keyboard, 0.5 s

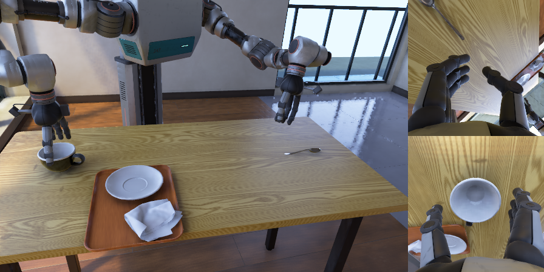R -427 460 761, 0 100 0, -22 0 98, 126, tips 0 -76 145, 23 74 147, 0 74 147, -23 74 147. L 283 407 913, -22 91 -34, -49 -40 -77, 23, tips 0 21 145, 23 -20 147, 0 -20 146, -23 -20 146. Base. Camera 1286, 2 47 88, 100 -4 0

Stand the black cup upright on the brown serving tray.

R> f20 w1 thumb 0 1 0 index 0 -1 0 middle 0 -1 0 ring 0 -1 0
